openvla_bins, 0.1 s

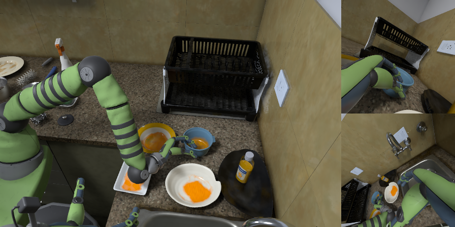R -141 188 552, 16 -27 95, 86 52 0, 118, tips 15 -28 141, 23 110 144, 6 110 144. L 91 154 1012, 89 21 41, 2 87 -49, 24, tips 15 -22 147, 23 -61 144, 6 -61 144. Camera 1714, 0 -73 -68

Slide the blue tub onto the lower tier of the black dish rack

128 128 128 128 128 128 255 128 128 128 128 128 128 128 128 128 129 128 128 128 128 128 38 128 125 128 128 131 128 128 131 128
